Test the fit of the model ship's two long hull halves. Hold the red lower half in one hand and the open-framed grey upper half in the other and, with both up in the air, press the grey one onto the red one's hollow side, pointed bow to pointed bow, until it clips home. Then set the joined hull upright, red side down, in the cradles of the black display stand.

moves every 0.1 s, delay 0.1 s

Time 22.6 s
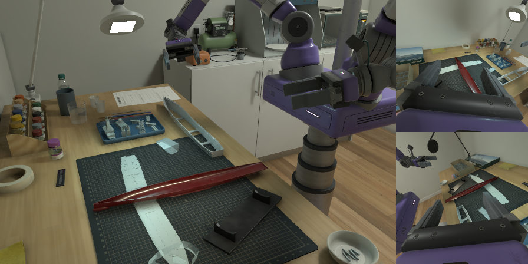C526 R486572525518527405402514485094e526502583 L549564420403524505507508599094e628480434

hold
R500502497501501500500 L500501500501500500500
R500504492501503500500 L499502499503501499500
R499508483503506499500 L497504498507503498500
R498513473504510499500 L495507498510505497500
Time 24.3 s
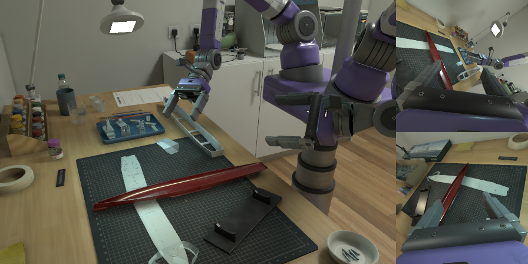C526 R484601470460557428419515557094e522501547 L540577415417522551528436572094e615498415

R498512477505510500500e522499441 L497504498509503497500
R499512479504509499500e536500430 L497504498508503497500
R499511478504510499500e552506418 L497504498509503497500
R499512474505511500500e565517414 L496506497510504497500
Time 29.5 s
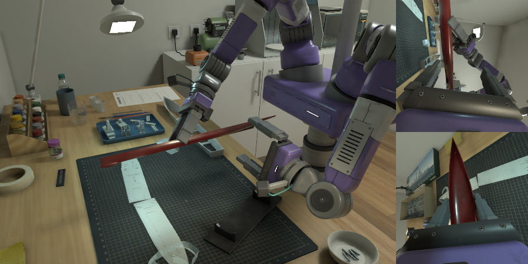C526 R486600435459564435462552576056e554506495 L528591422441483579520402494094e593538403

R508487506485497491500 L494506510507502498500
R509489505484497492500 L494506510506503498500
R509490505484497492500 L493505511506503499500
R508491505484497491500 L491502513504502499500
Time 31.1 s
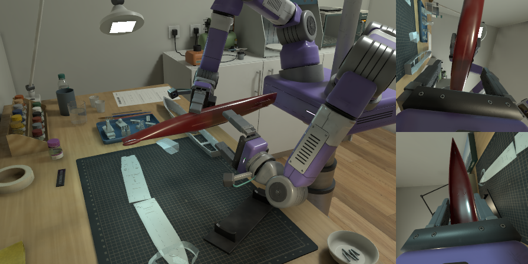C526 R496590442485519403485597521056e530510513 L515593440445474579515403479094e583544407

L499499502
L496498506
L493496511
L490495514500500499500
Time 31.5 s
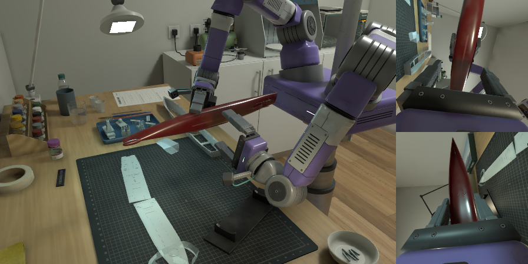C526 R496590442485519403485597521056e530509513 L515593441445474579515403479094e583544407

L489494516
L489494516499500499500
L490495514
L493496510499500500460
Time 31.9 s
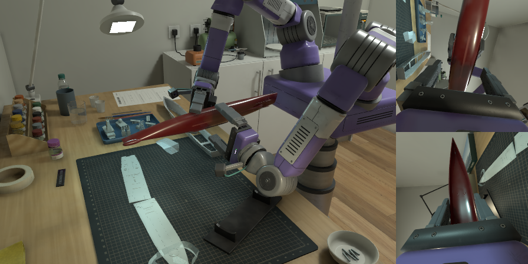C526 R496590442485519403485597521056e530509513 L510591447445475579514403479094e580541409

L496498506500500500460
L497499503500500500460
L499500502500500500460
L500500501500500500460
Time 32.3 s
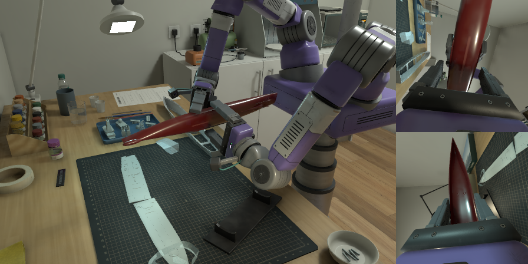C526 R496590442485519403485597521056e530509513 L508589450444476579514403480077e579540410

L500500500500500500460
L500500499500500500490
L500500499500500500490
L500500500500499500490
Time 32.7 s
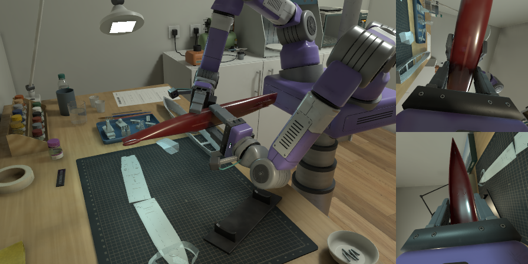C526 R496590442485519403485597521056e530509513 L508589451445476580514403480058e579540410

L500500500
hold
L500500499500500500500
hold
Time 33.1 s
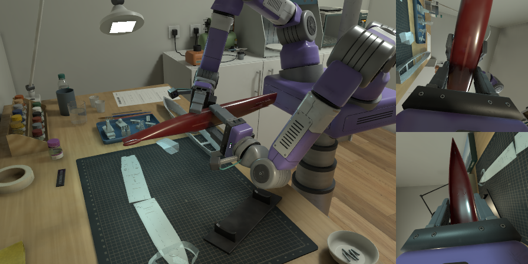C526 R496590442486519403485597521056e530510513 L508589451444476579514403480057e579540410

hold
L500500500
hold
R500500501500500500523
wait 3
R500500500
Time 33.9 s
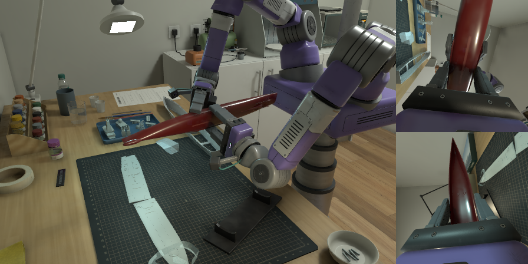C526 R496590442485519403485597521064e530510513 L508589451444476579514403480057e579540410

hold
R499500502500500500515
R496499505
R492497512
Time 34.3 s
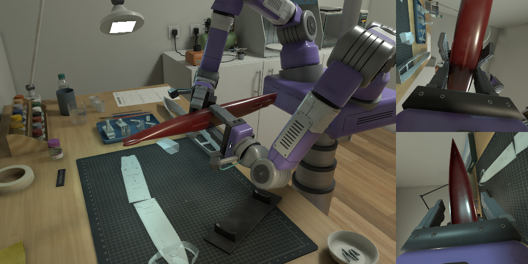C526 R496590442485519403485597521093e530509513 L508590450444476579514403480057e579540410

R488495519501501500500e498494509
R486495524503503499500e500490511
R488496526505505498500e502486512
R490499527508508497500e506483512
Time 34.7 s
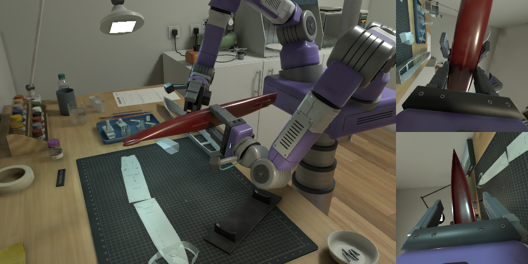C526 R492588449483521404486596523094e529507517 L508590450444476579514403480057e579540410

R494502526510510496500e511480509
R496503525512512496500e515478506
R498503525513513496500
R498505525513513496500
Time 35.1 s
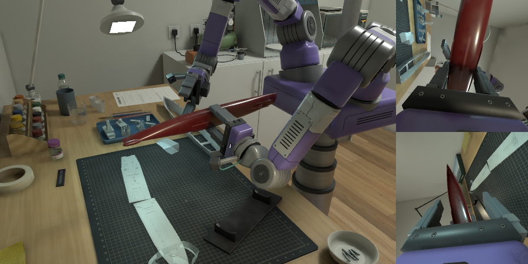C526 R488588460472535411495593538094e533499521 L508589451444476579514403480057e579540410

R498506526512513496500
R498506526513513495500
R499506526513513495500
R499507526513513496500
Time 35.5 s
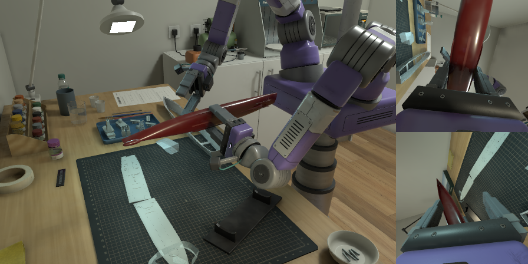C526 R487591471458553426509584554094e540491523 L508590451444476579514403480057e579540410

R499508526513513496500
R499508526513513495500
R499508527513513495500e518495489
R500509527513513495500e520498483
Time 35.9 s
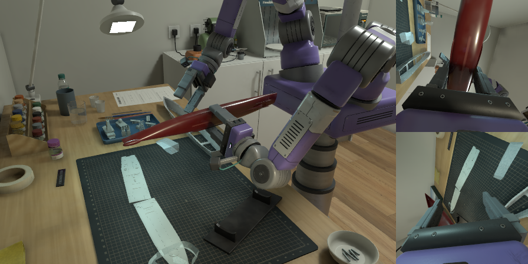C526 R487594483450568446526571565094e547486523 L508590450444476579514403480057e579540410

R500509526513513496500e520501480
R500510527513513496500e518504479
R500511527513513496500e515506478
R500512527513513496500e511509479
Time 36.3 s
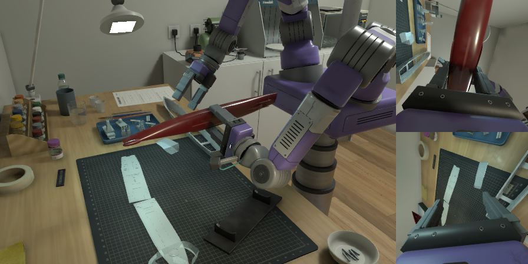C526 R487598494447579470543556571094e555486516 L508590450444476579514403480057e579540410

R501512527513513496500e507510482
R501512527512513496500e504510484
R501513528512513495500e499511487
R502514527513512495500
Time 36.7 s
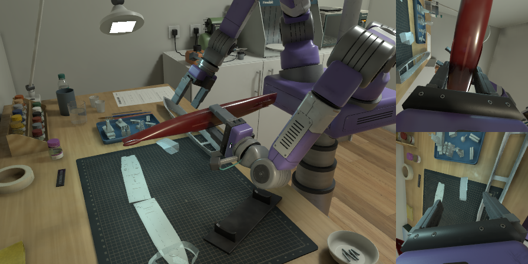C526 R487603506448585495560540570094e558490508 L508589450444476579514403480057e579540410

R501515527513513496500
R502516527513513496500
R502517527513513495500e481515497
R502518527513513495500e478516499
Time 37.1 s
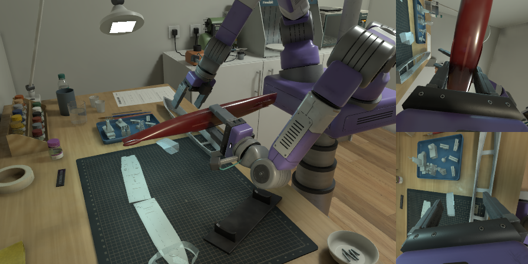C526 R487609518455587521574523563094e555495504 L508589450444476579514403480057e579540410

R502519527512513496500e478519498
R503517525512512496500e481521496
R503515522511510496500e482519498
R502512517508508497500e483515501
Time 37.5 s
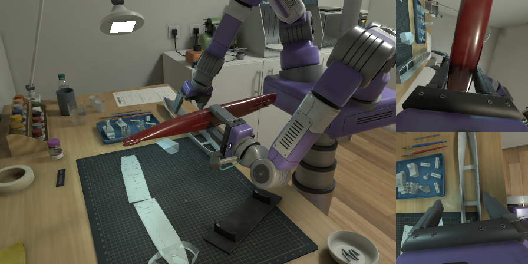C526 R488617529467583544586507551094e546503503 L508590450444476579514403480057e579540410

R501508512505506498500e487510503
R501504507503503499500e492505503
Re497502501
hold
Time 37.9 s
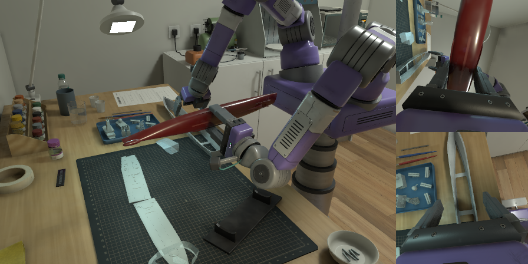C526 R489620534474580554590500543094e540508504 L508590451444476579514403480057e579540410

hold
R500504501
R499508501
R498515502500501500500
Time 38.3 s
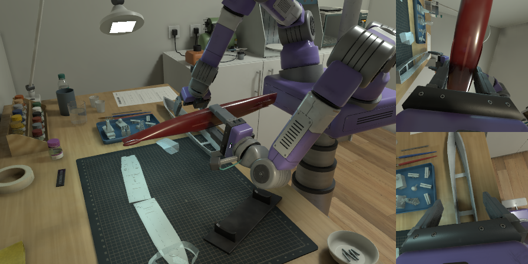C526 R489621535474580554590500543094e540508503 L508589451444476579514403480057e579540410

R498520503
R498523505
R498523506
R498518505
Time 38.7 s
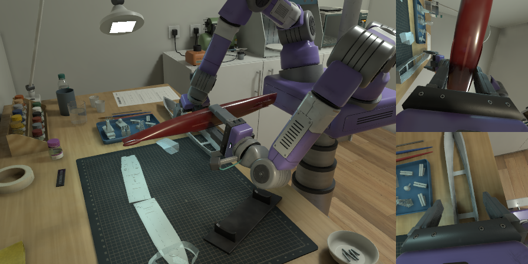C526 R488629536475580555591500542094e537515501 L508590450444476579514403480057e579540410

R497512504500500500460
R498507503500500500460
R499504502500500500460
R500501501500500500460
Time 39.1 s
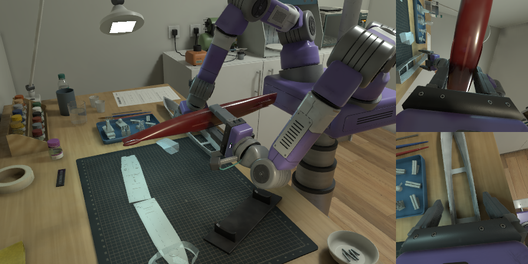C526 R487635538475580555591500542088e535521500 L508589451444476579514403480057e579540410

R500500501500500500460
R500500500500500500460
R500500500500500500490
R500500500500500500490
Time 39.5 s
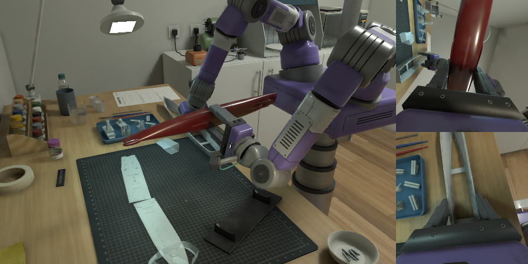C526 R487635538475580555591500542062e535521500 L508589451444476579514403480057e579540410

R500500500500500500490
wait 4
R500495500
R500489500
R500479500
R500471500500499500500
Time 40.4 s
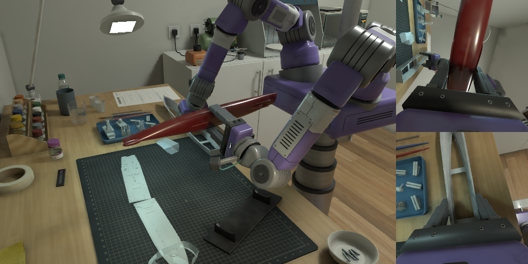C526 R487633538475580555591500542062e535519501 L508590450444476579514403480057e579540410

R500467499499496501500
R500468500499492503500
R499473499498488504500
R499477497497485505500
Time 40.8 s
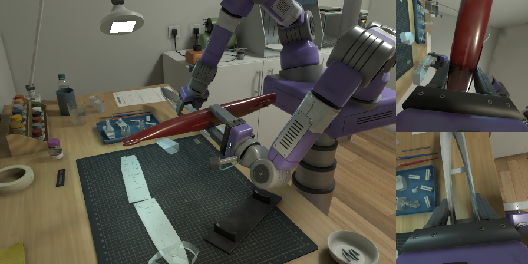C526 R487620538470580552588502548062e541507503 L508589451444476579514403480057e579540410

R499480497496484506500
R499482496496484506500
R499484495495484506500
R499484494495483506500e539528466
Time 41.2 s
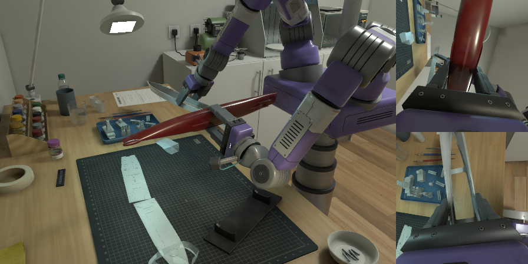C526 R486611537453580538574512566062e555505496 L508589451444476579514403480057e579540410

R499484493494483506500e530528474
R498484492493484506500e519525482
R498485492492484505500e509518489
R498486491491484505500e499514495
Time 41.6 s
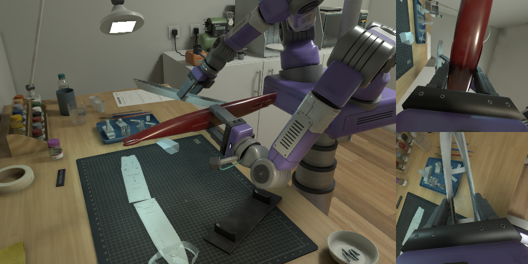C526 R486604534440578518555524580062e568516484 L508589451444476579514403480057e579540410

R498487489491484505500e493507499
R499487488491484505500
R499488487490484504500
R499488486489484503500
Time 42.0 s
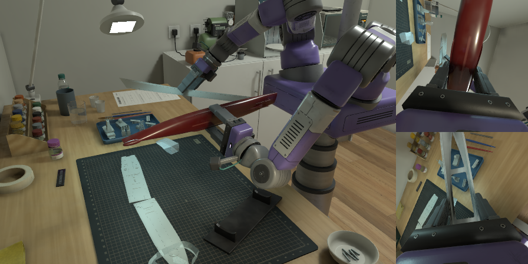C526 R485598530433574493532538587062e566519483 L508589450444476579514403480057e579540410

R499488485488484503500
R500489484488485502500e476493514
R500490481488485501500
R501491479488485501500
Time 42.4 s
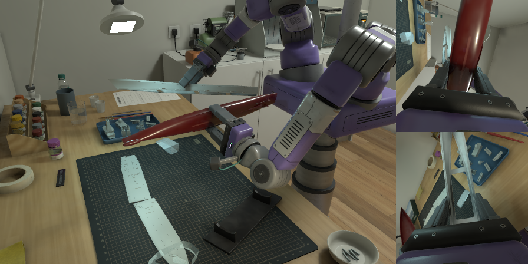C526 R485593523435568466511553584062e557515489 L508590451444476579514403480057e579540410

R501491478488485501500
R501491477488485500500e481495514
R502492474487486498500e483497513
R503493472487486498500e485498511
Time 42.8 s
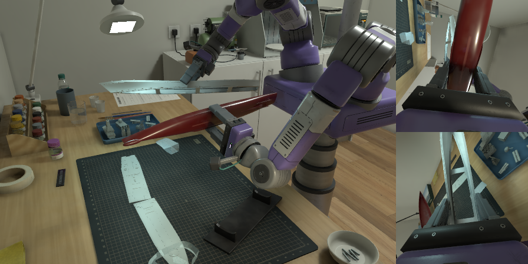C526 R486589514445559441493567574062e548512495 L508589451444476579514403480057e579540410

R503493470487486498500e487499510
R504494469487487497500
R505495466487487496500e489492514
R505495462487487495500e489491515
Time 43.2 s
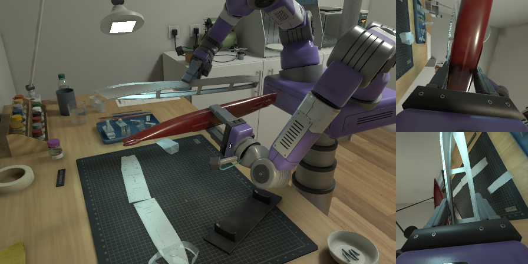C526 R487587501461548421482580557062e542511499 L508590451444476579514403480057e579540410

R506495458487488495500
R508497455487488494500e491497511
R509497452487489494500
R510498453488491494500
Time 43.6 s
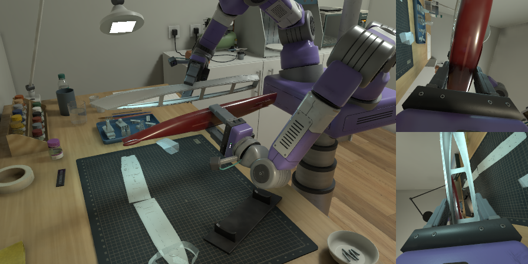C526 R490585483480534408480591537062e538509504 L508590450444476579514403480057e579540410

R512500456491493495500e501508493
R513503462493495496500e504509489
R513504470496497497500e507506489
R512505479e508503491
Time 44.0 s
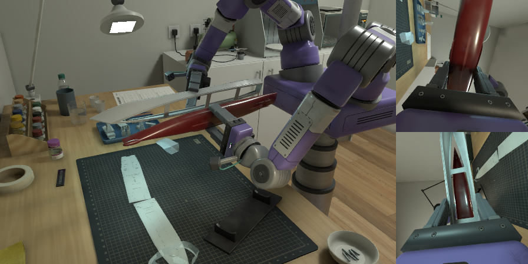C526 R495585465493521402484596522062e538512503 L508589450444476579514403480057e579540410

R509504486
R506503492
R503501496
hold
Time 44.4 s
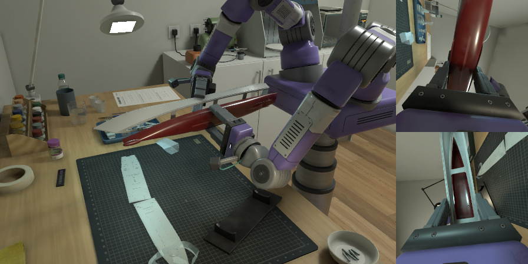C526 R499587458494520402485597521062e541512500 L508589450444476579514403480057e579540410

hold
hold
R503502497501500501500
R506503494502500503500
R508504492503500503500
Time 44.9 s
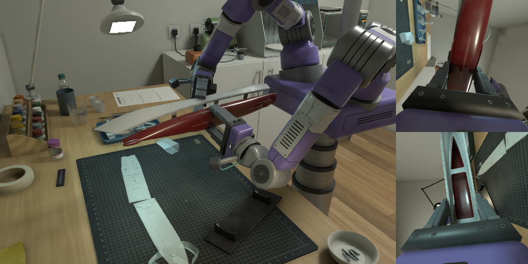C526 R500587457494520402485597521062e541512500 L508589451444476579514403480057e579540410

R507503492503501503500
R505503494
R504501495501500500500e506501495
R503501496
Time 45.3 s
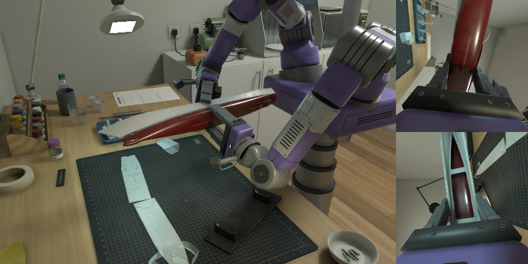C526 R502588454492524403481595525062e545511498 L508589451444476579514403480057e579540410

R503501496
R502500497
R501498498
R501497498
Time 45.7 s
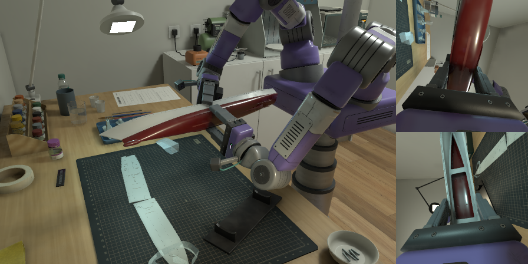C526 R503589453493524403482595525062e546512496 L508590450444475579515403480057e579540410

R502497498
R502497498
R502496497
R502497497499500499500
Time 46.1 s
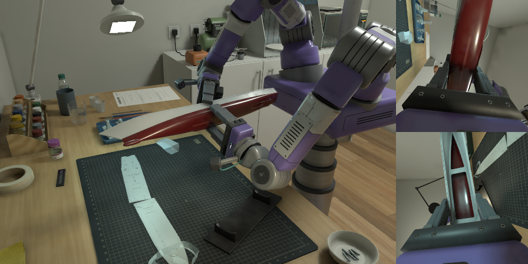C526 R504588453493524403482595525062e546511497 L508589450445474579515403479057e579540410

R502498497497500499500
R502499496496499498500
R502499496496499498500
R503500496496500498500
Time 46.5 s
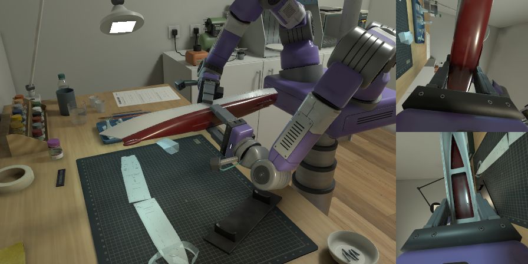C526 R504588453493522403483596523062e545511497 L508589450445475579515403480057e579540410

R503500496496500498500
R503500496
R503501495
R504501495
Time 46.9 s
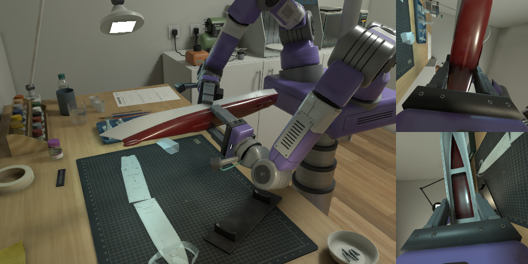C526 R504588452493519402485597520062e544513497 L508590450444476580514403481057e579540410

R504502495
R503501497
R501500499500500500500
R500499500
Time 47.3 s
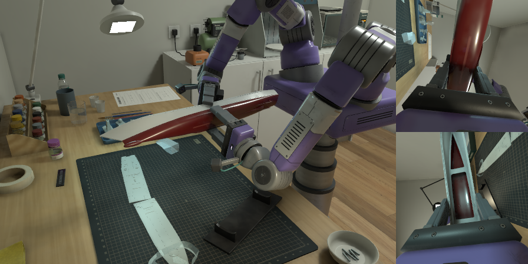C526 R504589452493519402485597520062e544513497 L508590449444476580514403481057e579540410

R500499500
R500500500500500500500
Re502502497
hold
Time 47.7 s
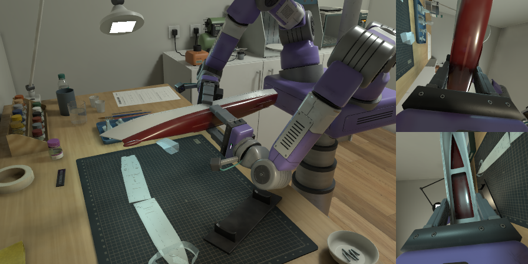C526 R504589453494520402485597520062e544513497 L508590450444476580514403480057e579540410

hold
L499499501501500500522
hold
hold
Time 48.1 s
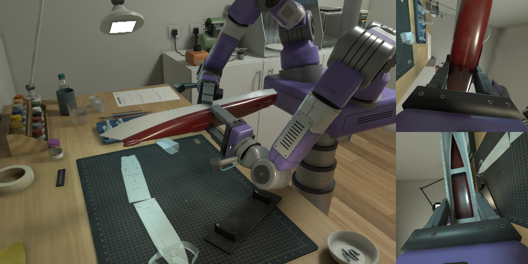C526 R504589453493520402485597521062e544513497 L508590450444476580514403480057e579540410

hold
hold
hold
R500499501 L500500500500500500515
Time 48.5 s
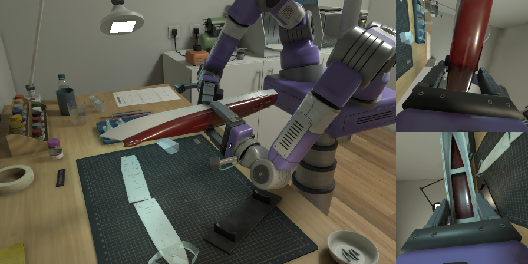C526 R504589452493520402485597520062e544513497 L508589450444475579514403480079e579540410

R498498503 L502501497
R496498506 L505502493
R493497508501499501500 L509504487
R492495509502499502500 L513506482
